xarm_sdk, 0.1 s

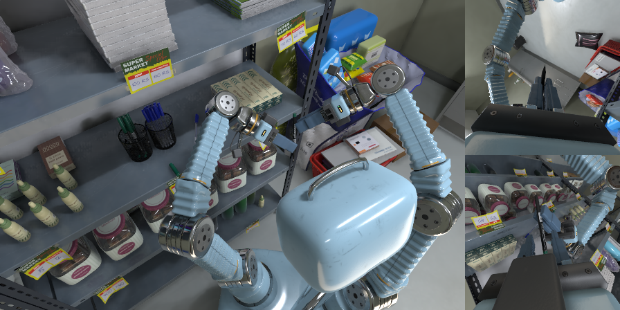R 355 65 1071, -18 79 -59, -85 18 49, 36. L 322 89 1016, 1 -85 -53, 79 33 -51, 9. Camera -208 144 1620, 61 13 -78, 17 -98 -3
right.set_servo_cartesian([354.8, 64.7, 1070.8, 140.1, 39.9, -129.9])
right.set_gripper_position(326)
left.set_servo_cartesian([321.7, 88.9, 1016.5, -136.0, 42.2, 145.9])
left.set_gripper_position(78)

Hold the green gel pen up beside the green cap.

right.set_servo_cartesian([353.2, 79.9, 1061.5, 140.4, 39.6, -129.7])
left.set_servo_cartesian([321.8, 89.0, 1016.5, -136.0, 42.2, 145.9])
left.set_gripper_position(0)
